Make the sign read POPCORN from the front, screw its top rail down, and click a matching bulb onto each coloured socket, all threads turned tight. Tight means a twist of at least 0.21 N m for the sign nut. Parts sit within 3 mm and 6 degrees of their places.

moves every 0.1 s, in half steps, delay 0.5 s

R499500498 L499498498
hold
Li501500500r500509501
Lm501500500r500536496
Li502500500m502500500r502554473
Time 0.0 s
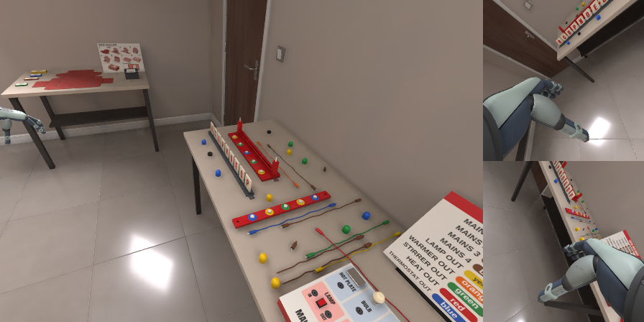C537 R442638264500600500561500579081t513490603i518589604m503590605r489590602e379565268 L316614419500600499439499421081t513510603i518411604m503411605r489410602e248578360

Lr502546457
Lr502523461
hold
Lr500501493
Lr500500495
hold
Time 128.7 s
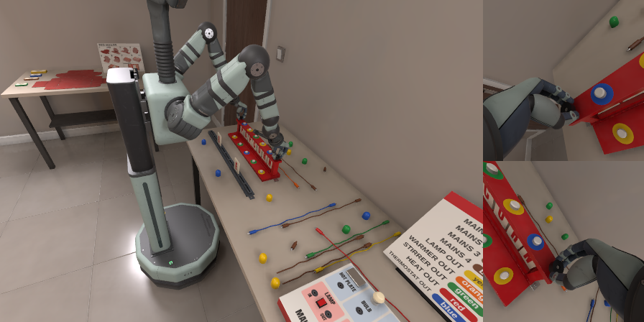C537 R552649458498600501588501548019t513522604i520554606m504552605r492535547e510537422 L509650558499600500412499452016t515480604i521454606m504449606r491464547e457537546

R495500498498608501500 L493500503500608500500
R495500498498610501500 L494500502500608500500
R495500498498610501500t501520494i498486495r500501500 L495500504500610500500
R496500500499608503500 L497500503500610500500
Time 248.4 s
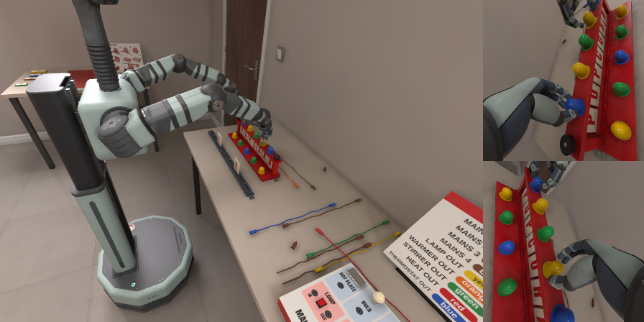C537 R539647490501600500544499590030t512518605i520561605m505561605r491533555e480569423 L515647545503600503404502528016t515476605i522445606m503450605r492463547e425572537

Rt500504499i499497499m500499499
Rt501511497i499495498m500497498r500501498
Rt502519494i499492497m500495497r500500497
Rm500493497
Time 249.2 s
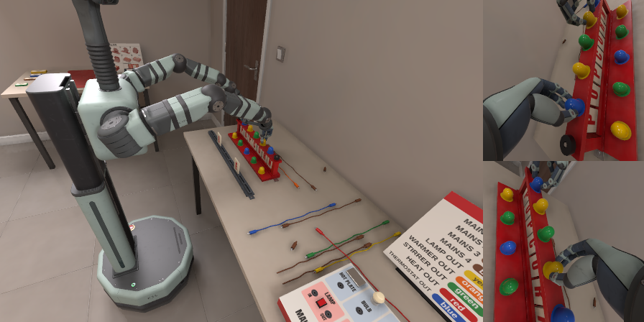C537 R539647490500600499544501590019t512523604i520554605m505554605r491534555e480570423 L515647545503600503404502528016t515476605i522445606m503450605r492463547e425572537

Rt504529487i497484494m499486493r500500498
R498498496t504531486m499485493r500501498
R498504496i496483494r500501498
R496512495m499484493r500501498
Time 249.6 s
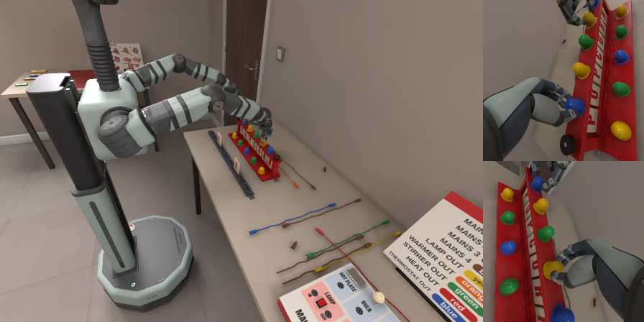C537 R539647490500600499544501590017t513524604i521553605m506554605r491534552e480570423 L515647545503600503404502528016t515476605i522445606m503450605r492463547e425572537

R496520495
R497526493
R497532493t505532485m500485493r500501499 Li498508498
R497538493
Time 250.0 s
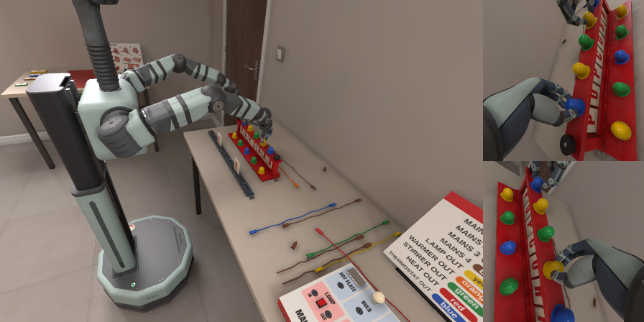C537 R539648490500600499544501590016t512525604i521553605m505554605r491534549e480570423 L515647545503600503404502528016t515476605i522445606m503450605r492463547e425572537

R494538492499500498500
hold
R495536493494500500500
R497536497489500505500
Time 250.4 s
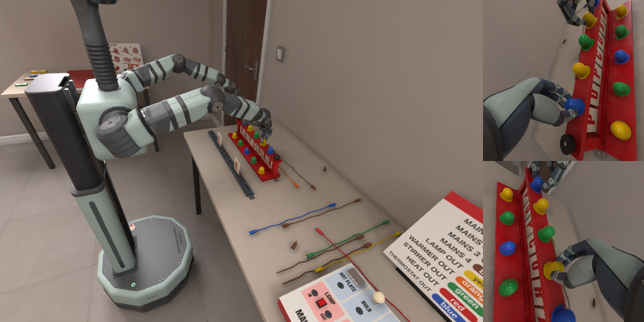C537 R539648490501600500544499590016t512524604i519553605m504553604r491535548e480571423 L514647545503600504404502528016t515475604i522445606m503449605r492463547e425572537

R500536496493500509500
R501536493499500513500
R499536487504500509500
R496534486505502502500
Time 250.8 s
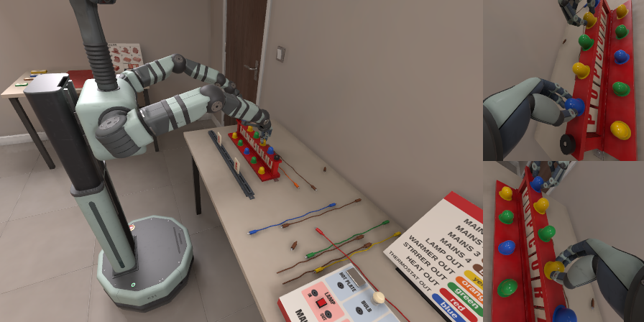C537 R539648490504600500544498590016t512524604i519552605m504553604r491536547e480570424 L514647545503600504404502528016t515475604i522445606m503449605r492463547e425573537

R495534489502502499500
R494534492496500500500
R495534493494500500500
hold
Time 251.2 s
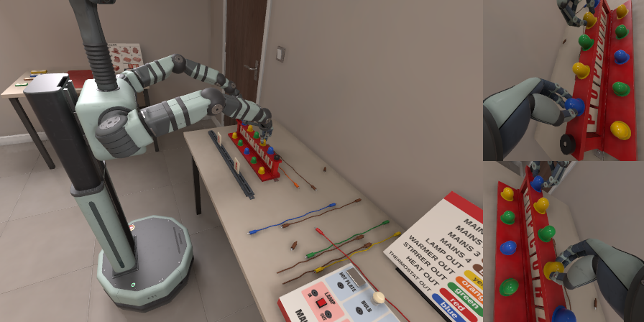C537 R539648490499600500544500590017t513523604i519552605m504552604r491536547e481573423 L514647545503600504404502528016t515475604i522444606m503449605r492463547e425573537

hold
R497516493t503529489i499487495m500489496r500501500
R498500494t503526490i499488495m500490496
R498496496t503523492i499489496m501491496
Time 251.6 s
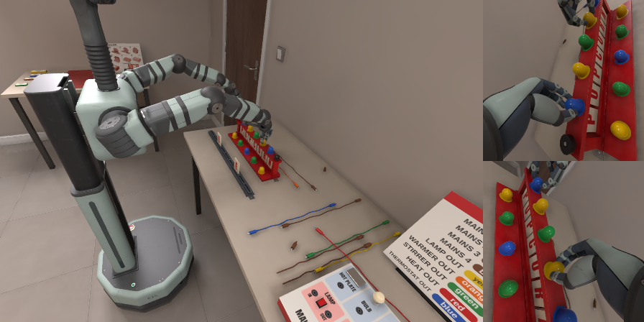C537 R539648490501600501544499590017t513523604i519552605m504552604r491536547e480571423 L514647545503600504404502528016t515475604i522445606m503449605r492463547e425573537

R498494496t502521493i498490496
Rt502520494i498490497m500492497
Ri498491497
Rt502519494
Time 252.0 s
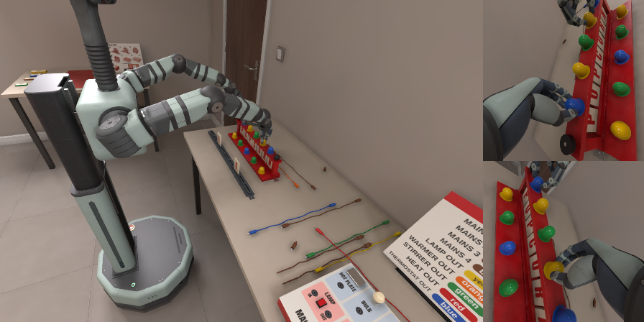C537 R539648490500600500544500590016t512524604i520552605m504553605r491536547e480570423 L515647545503600503404502528016t515476605i522445606m503450605r492463547e425572537

hold
Rt502518494
hold
R498494496m501493497
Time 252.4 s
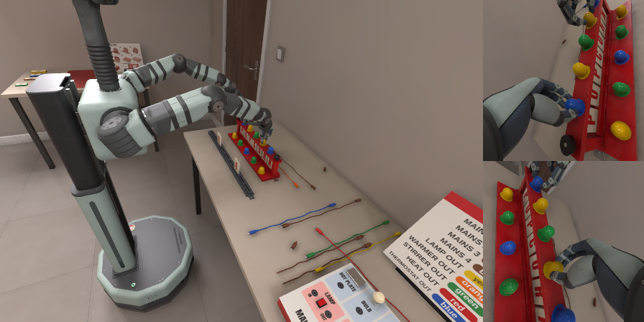C537 R539648490500600499544501590017t513524604i520553605m505553605r491537547e480570423 L515647545503600503404502528016t515476605i522445606m503450605r492463547e425572537

Rt502517495
hold
R498494496
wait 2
R498496496t501509498i499496499m500496499 L497498493t501492498i499504499m501504498
R498498496t499500500i500499500m499500500 L497500493t500501500i500501500m500501500
Rt500499500i500501500m500501500 Li500499500m500499500
hold
Rt500500499i500501500m500501500 Lt500500499i500499500m500498500
R497498497t500499500i500501500m500502500 L498496494t500501500i500498500m500498500
R497476497t500496500i500506500m500505500 L498476494t500505500i500494500m500494500e501498497
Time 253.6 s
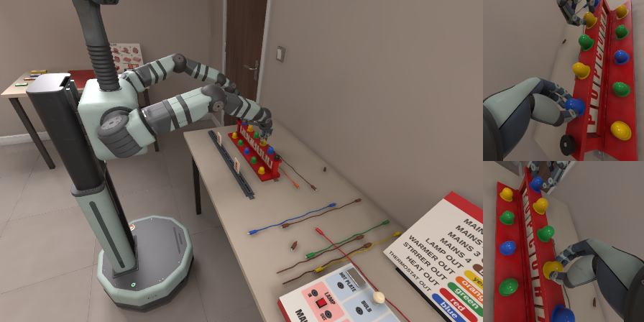C537 R539648490500600500544500590019t513522605i520553606m506553605r491537547e480570423 L515647545503600503404502528017t515477605i522445606m504450605r492463547e424572537

R496454495t500493500i500509500m500508500r500499504 L498452494t499508500i499492499m501488500r500501504e495486498
R490450487t500491500i500511500m500511500 L487448499t499510500i499491499m501486500
R483458475t500490500i500511500m500512500r500499504 L472456501t499510500i499491500m501487501r500501504
R470460454t500492500i499509500m500510500r500499504e493444462 L447460507t499509500i499491500m501490500r500501504
R461456438r500499504e487430449 L427456511t499505500i499494500m501494500r500501504
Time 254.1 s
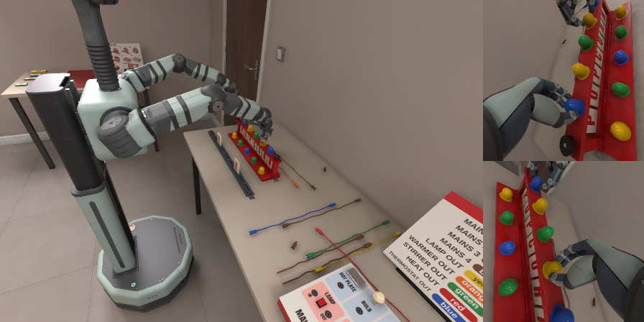C537 R539646490500600500544500590023t513520605i520556606m505556605r491537547e480569423 L515646544503600503404502528022t515479605i522442606m503447605r492463547e424571537

R459452437e482434451 L426452509r500501504
R465458447r500499502e480450463 L440456506
R481476469498500501500e490476480 L467476503
hold
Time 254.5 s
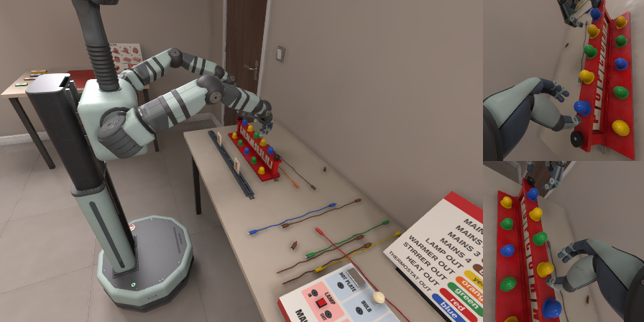C537 R536636485500600500544500590047t513510605i520569606m505569605r491535552e477558418 L509636545503600503404502528047t513490605i521431606m504431605r492465551e417564540

L502502499
hold
hold
hold
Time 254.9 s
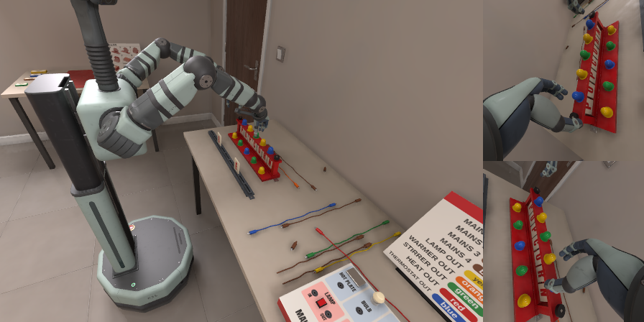C537 R528628475500600500544500590052t513507605i520571606m505572605r491534555e473545409 L496628547503600503404502528052t513493605i520428605m505428605r492466555e405557545

R495496498 L495496498
L495496498
hold
hold
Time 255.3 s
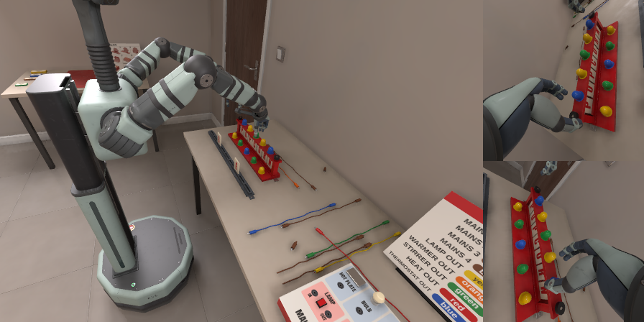C537 R529628475500600499544501590052t513507605i520571606m505572605r491534555e473545409 L497628547503600503404502528052t513493605i520428605m505428605r492466555e405557545

hold
hold
hold
hold
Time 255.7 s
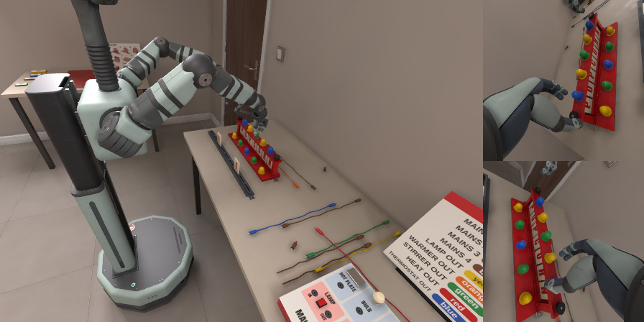C537 R529628475500600499544501590052t513507605i520571606m505572605r491534555e473545409 L496628547503600503404502528052t513493605i520428605m505428605r492466555e404557545

hold
hold
hold
hold
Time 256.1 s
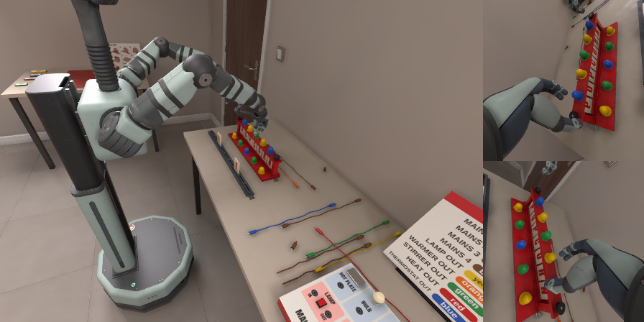C537 R529628475500600499544501590052t513507605i520571606m505572605r491534555e473545409 L496628547503600503404502528052t513493605i520428605m505428605r492466555e404557545

hold
hold
hold
hold
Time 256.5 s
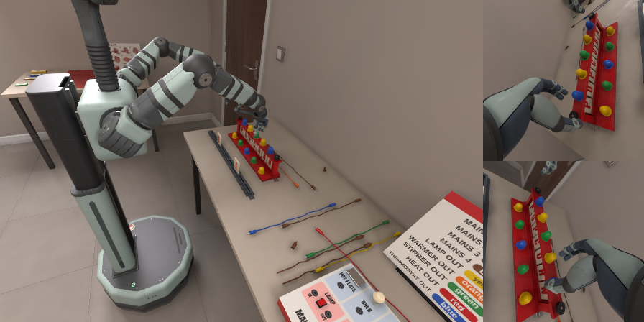C537 R529628475500600499544501590052t513507605i520571606m505572605r491534555e473545409 L496628547503600503404502528052t513493605i520428605m505428605r492466555e404557545

done
